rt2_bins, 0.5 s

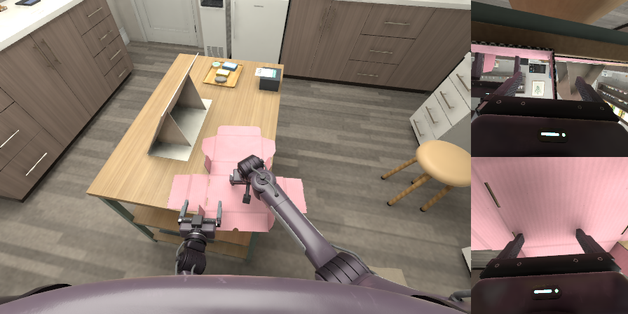R 525 -36 817, 27 0 -96, 1 100 0, 107. L 417 126 849, 96 -1 -28, 1 100 0, 110. Base. Camera 118 2 1563, 58 2 -81, 3 -100 0

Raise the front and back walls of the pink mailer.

0 128 128 128 128 128 128 5 146 127 130 129 165 128 0 128 128 128
